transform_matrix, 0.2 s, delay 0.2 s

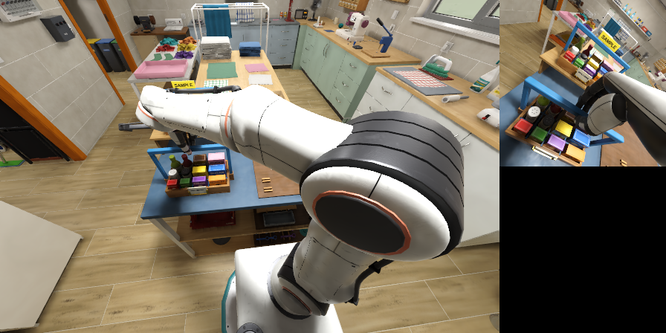R 527 334 231, 5 1 -100, 100 1 5, 13, tips 21 49 176, 33 83 178, 10 82 178, -14 61 79, -31 59 72. Base. Camera 18 149 686, 64 -7 -76, -11 -99 0
matrix: -0.008 0.999 0.047 0.527 1.000 0.007 0.006 0.334 0.006 0.047 -0.999 0.231; gripper: 0.013; thumb: 0.021 0.049 0.176; index: 0.033 0.083 0.178; middle: 0.010 0.082 0.178; ring: -0.014 0.061 0.079; little: -0.031 0.059 0.072
base: 0.000 0.000 0.000

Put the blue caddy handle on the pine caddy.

matrix: -0.007 0.999 0.047 0.528 1.000 0.007 0.006 0.334 0.006 0.047 -0.999 0.217; gripper: 0.000; thumb: 0.023 0.068 0.171; index: 0.032 0.074 0.175; middle: 0.009 0.073 0.173; ring: -0.015 0.061 0.079; little: -0.030 0.059 0.072
